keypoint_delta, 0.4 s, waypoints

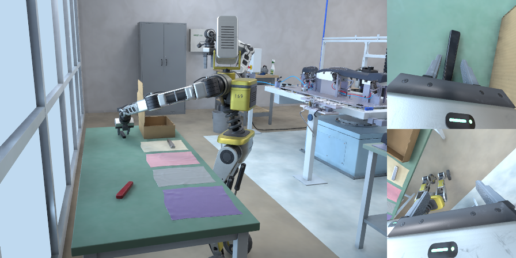R 106 149 2312, 0 100 0, 42 0 91, 110. L -434 555 2070, -21 79 58, 94 0 34, 46. Base. Camera 580, 0 25 97, 100 -2 0

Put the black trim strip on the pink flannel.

R500500500 L500503501499500499499499499 B500500500
